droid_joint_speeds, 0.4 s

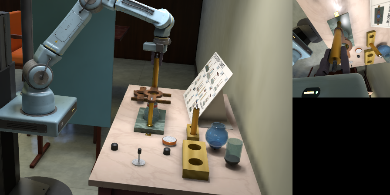R joints -35 32 -36 81 -6 87 66, 594 112 266, 0 0 -100, 100 -9 0, 25. Torso joints 416. Camera 670 -1548 702, -7 94 -35, 99 10 7

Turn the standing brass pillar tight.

[-0.35, 0.16, -0.70, 0.09, 0.36, 0.13, 1.80, 1.00, 0.002]
